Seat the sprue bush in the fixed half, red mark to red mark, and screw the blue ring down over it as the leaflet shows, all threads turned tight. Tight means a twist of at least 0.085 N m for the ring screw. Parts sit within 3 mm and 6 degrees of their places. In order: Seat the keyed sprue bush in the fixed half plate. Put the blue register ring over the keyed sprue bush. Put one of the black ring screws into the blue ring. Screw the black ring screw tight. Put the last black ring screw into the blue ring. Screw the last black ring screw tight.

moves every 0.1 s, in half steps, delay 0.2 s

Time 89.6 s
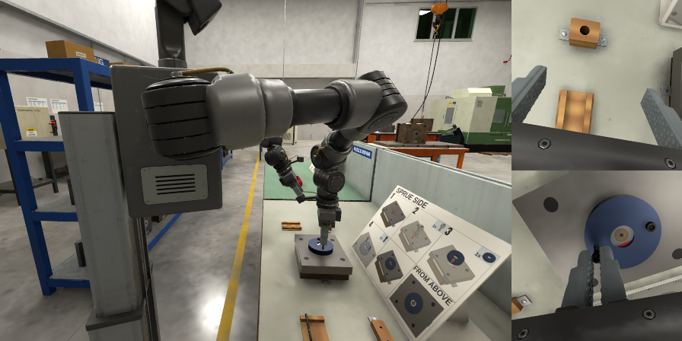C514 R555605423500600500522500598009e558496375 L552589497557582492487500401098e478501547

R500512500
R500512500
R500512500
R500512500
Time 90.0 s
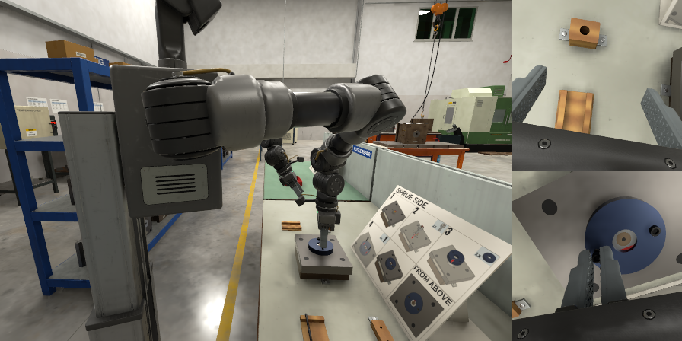C514 R554607423500600500522500598009e558498376 L552589497557582492487500401098e478501547

R500510500
R500500500
hold
hold
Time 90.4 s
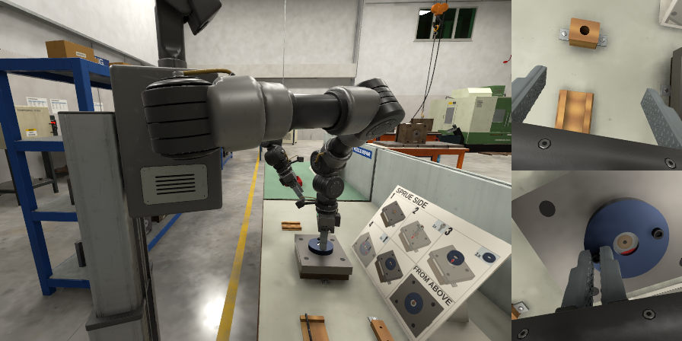C514 R554609423500600500522500598009e558499376 L552589497557582492487500401098e478501547

hold
hold
hold
R500500500500550500500
R500500500500600500500
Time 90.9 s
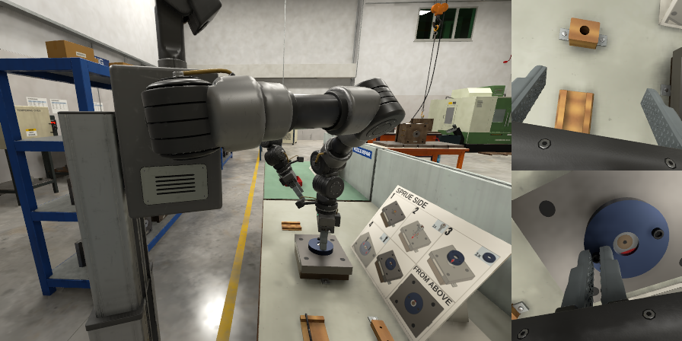C514 R554609423500600500522500598009e558498376 L552589497557582492487500401098e478501547

R500500500500632500500
R500500500500634500500
R500500500502632501500
R500500500502634501500
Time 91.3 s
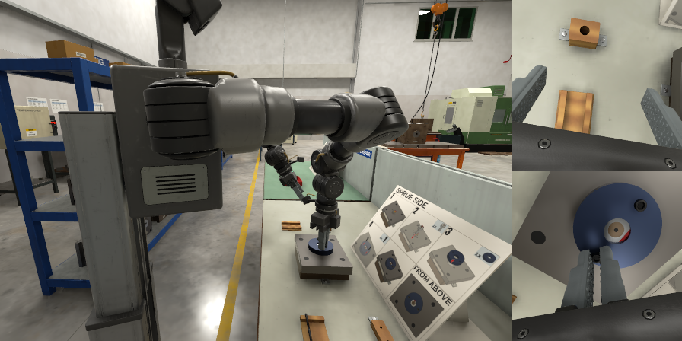C514 R554609423500600500583500556009e560504372 L552589497557582492487500401098e478501547

R500500500501632503500
R500500500499632502500
R500500500499634502500
R500500500500634500500e500528489
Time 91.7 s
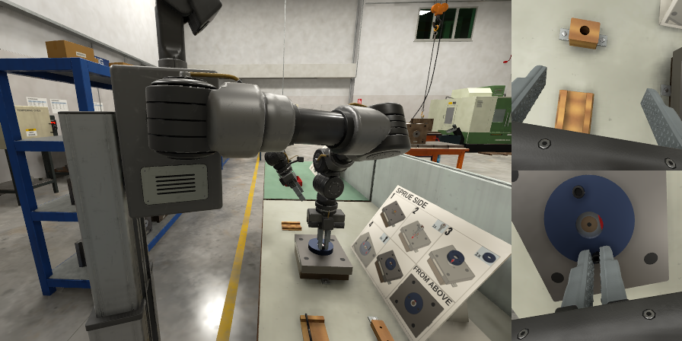C514 R554609423500600501596500471009e560512369 L552589497557582492487500401098e478501547

R500500500500634500500e500510496
R500500500500634500500e500502500
R500500500500632500500e500496500
R500500500500634500500
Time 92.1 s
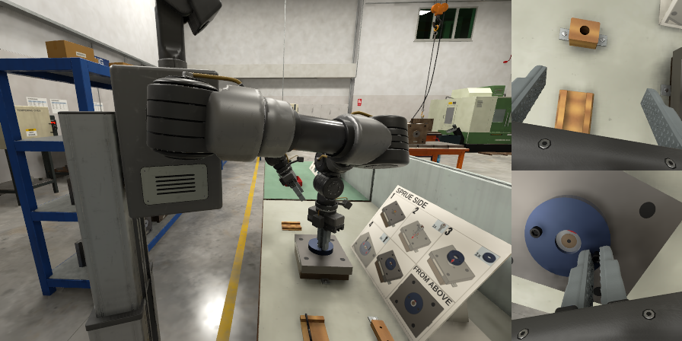C514 R554609423500600501537500407009e560515368 L552589497557582492487500401098e478501547

R500500500499634502500e499502502
R500500500501634503500e501500498
R500500500500632500500e500492500
R500500500500634500500e500500500
